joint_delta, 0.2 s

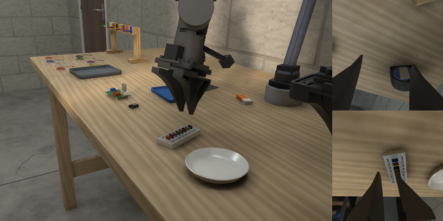R joints 43 22 93 51 101 35, 352 -38 53, 30 3 -95, -12 99 -1, 23. L joints 1 27 73 82 89 -2, 398 293 116, -4 -2 -100, 5 100 -2, 75. Camera 772 351 260, -64 -69 -35, -74 68 2

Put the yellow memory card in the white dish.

R501500501489504503500
